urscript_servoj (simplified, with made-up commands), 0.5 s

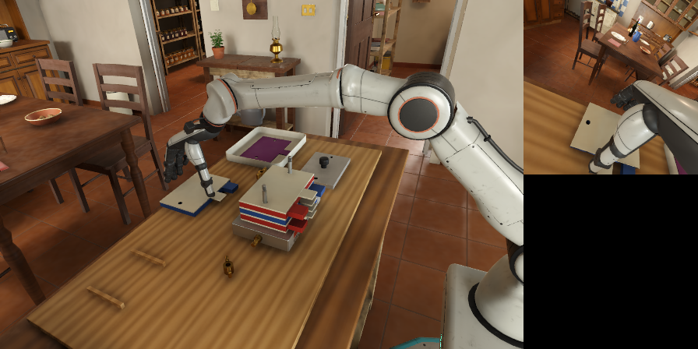R joints 1 40 59 -11 52 -5, 866 32 71, 0 14 -99, 99 -14 -2, 136, tips 22 -14 176, 30 146 178, 6 147 178, -18 148 172, -39 146 147. Torso joints 379. Base. Camera 302 627 566, 41 -75 -52, -89 -46 -5
servoj([0.0091, 0.6969, 1.0279, -0.1917, 0.9047, -0.0867])
rq_move(0)
set_thumb([0.022, -0.014, 0.176])
set_index([0.030, 0.146, 0.178])
set_middle([0.006, 0.147, 0.178])
set_ring([-0.018, 0.148, 0.172])
set_little([-0.039, 0.146, 0.147])
set_torso([0.379])
set_base([0.000, 0.000, 0.0000])

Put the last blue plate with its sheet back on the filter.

servoj([0.0115, 0.6969, 1.0993, -0.1449, 0.8083, -0.0731])
rq_move(8)
set_thumb([0.022, -0.007, 0.177])
set_index([0.029, 0.140, 0.179])
set_middle([0.006, 0.142, 0.178])
set_ring([-0.018, 0.142, 0.172])
set_little([-0.039, 0.142, 0.149])
